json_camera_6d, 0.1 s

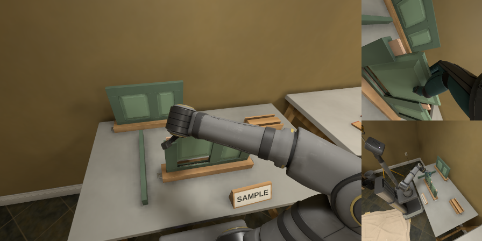R 54 45 580, 44 59 68, -18 -68 71, 9, tips 12 26 105, 18 48 106, 4 49 105. Base. Camera 661, 0 -74 -67
{"arm": {"position": [0.054, 0.045, 0.580], "rotation": [-0.883, 0.429, 0.193, -0.175, -0.680, 0.712], "gripper": 0.009, "thumb": [0.012, 0.026, 0.105], "index": [0.018, 0.048, 0.106], "middle": [0.004, 0.049, 0.105]}, "base": [0.000, 0.000, 0.000]}

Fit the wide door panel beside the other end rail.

{"arm": {"position": [0.054, 0.070, 0.601], "rotation": [-0.884, 0.428, 0.189, -0.176, -0.680, 0.712], "gripper": 0.000, "thumb": [0.014, 0.041, 0.100], "index": [0.017, 0.036, 0.101], "middle": [0.004, 0.046, 0.104]}, "base": [0.000, 0.000, 0.000]}
